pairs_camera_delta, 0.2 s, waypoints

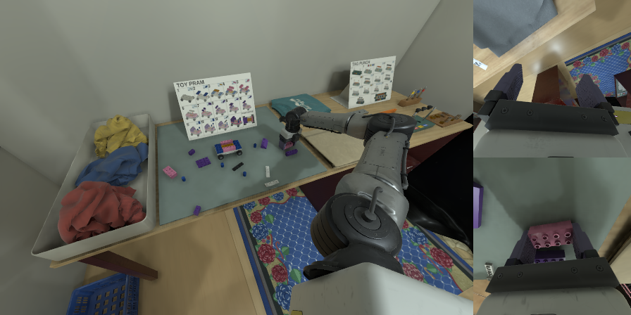R 271 -70 846, 0 68 73, 88 -35 32, 62. L -354 506 -73, 0 68 73, 36 -68 63, 94. Head -69 47. Camera 598, 0 -68 -73

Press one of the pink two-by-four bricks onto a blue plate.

R: position x=-1 y=-2 z=-3 rotation rx=+0.0 ry=-0.3 rz=-0.4 grip=-9
